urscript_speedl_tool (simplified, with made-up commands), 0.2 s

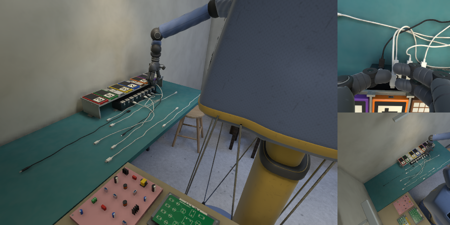R -87 528 1367, -4 100 -6, -50 -7 -86, 3, tips 0 -16 158, 15 7 159, -15 13 159. Base. Camera 629, 3 49 87, 100 -5 0

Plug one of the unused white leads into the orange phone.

speedl(in_tool([-0.027, -0.003, 0.004, -0.07, 0.06, -0.07]), a=5)
rq_move(255)
set_thumb([0.000, 0.000, 0.000])
set_index([0.000, 0.000, 0.000])
set_middle([0.000, 0.000, 0.000])
set_base([0.000, 0.000, 0.00])
